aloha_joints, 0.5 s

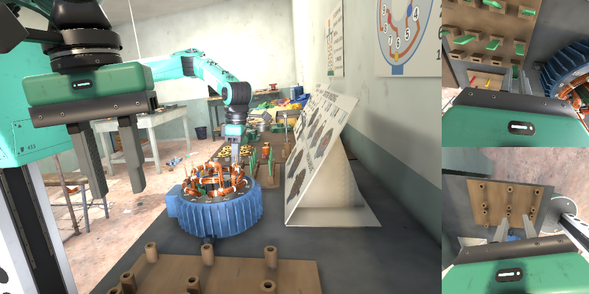R joints 104 60 -101 105 -83 89 -61, 568 -342 1033, 1 0 -100, -96 -26 -1, 32. L joints 96 35 -114 93 101 -74 54, 594 183 887, -14 0 -99, -1 -100 0, 14. Torso joints 634. Base. Camera 749 -571 1122, -25 94 -23, 97 22 -13
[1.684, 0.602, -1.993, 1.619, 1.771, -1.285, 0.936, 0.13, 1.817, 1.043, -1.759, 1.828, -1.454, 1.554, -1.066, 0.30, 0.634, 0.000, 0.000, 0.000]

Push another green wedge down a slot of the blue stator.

[1.773, 0.612, -1.957, 1.652, 1.833, -1.369, 0.913, 0.00, 1.814, 1.044, -1.761, 1.829, -1.456, 1.550, -1.065, 0.30, 0.636, 0.000, 0.000, 0.000]
